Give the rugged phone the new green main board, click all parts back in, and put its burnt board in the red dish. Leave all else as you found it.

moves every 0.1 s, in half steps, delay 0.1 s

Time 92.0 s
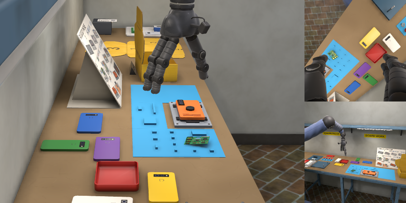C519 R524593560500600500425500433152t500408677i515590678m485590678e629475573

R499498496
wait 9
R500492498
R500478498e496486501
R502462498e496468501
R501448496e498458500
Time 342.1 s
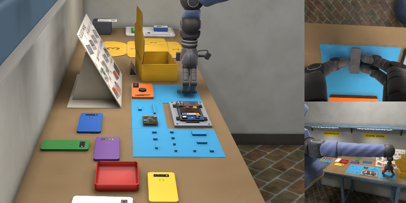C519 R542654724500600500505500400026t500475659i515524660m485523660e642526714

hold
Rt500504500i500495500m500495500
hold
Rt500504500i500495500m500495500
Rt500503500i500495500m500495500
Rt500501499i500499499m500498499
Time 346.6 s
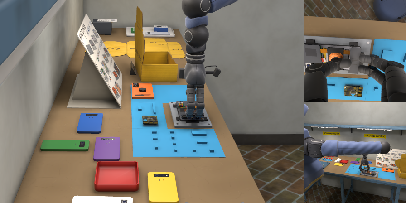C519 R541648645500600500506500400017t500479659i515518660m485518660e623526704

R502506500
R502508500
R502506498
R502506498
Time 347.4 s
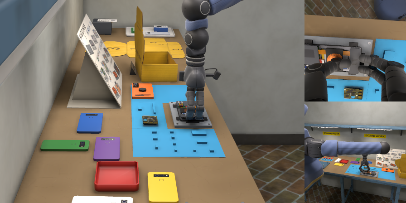C519 R541651645500600500506500400017t500479657i515518659m485518659e623528704

R502522500
R502514500
R502504500
R502498500
R502494498
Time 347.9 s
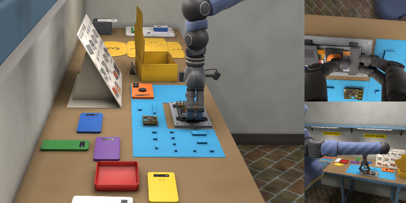C519 R541651645500600500506500400017t500479657i515518659m485518659e623528704

R502492498
R502490498
hold
hold
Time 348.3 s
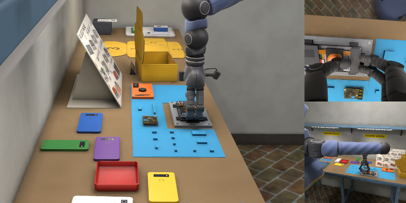C519 R541650645500600500506500400016t500479659i515518660m485518660e623528704

R502496498t500502499
R502498498t500501500i500499500m500499500
Rt500499500i500501500m500501500
Rt500498500i500503500m500503500
Rt500496500i500504500m500504500
R502498498t500494500i500506500m500506500
hold
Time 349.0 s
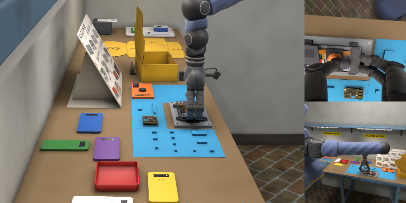C519 R541650645500600500506500400022t500477659i515521660m485521660e623528704

R502494498t500498500i500503500
R502488498
R500482500
R492476513
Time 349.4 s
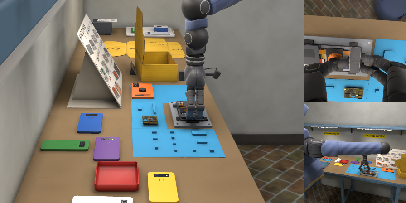C519 R541649645500600500506500400028t500474659i515524660m485524660e623527705

R484474531
R471480551e505488503
R459486570e502490502
R451492582e498496498
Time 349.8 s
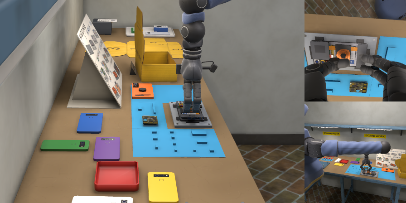C519 R536645653500600500506500400028t500474659i515524660m485524660e624524705

R447494586e493498495
R448496588e487500492
R448496590e482498488
R448496590e476500485
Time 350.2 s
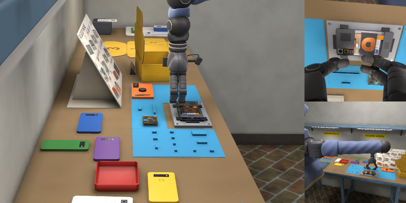C519 R525645672501600500506499400028t500474659i515524660m485524660e622524704

R448494588e473500482
R449498586e466508476
R448494588e462506473
R448498588e453508468
